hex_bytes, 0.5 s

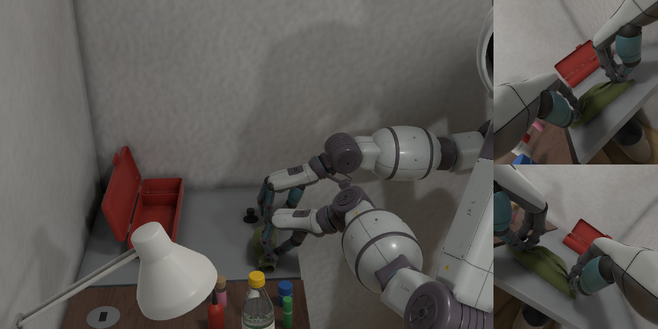R 27 999 1576, -37 93 -3, -92 -37 -8, 0, tips 24 48 153, 32 65 155, 7 59 154. L 34 1001 1419, -37 92 10, 89 38 -27, 0, tips 24 -58 151, 30 -76 153, 6 -55 152. Base. Camera 1043, -2 47 88, 100 4 0

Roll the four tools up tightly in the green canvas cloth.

7E87C27EA800800800FEB8008008008008008008008008007FC8347E8800800800FEB800800800800800800800800800800800800
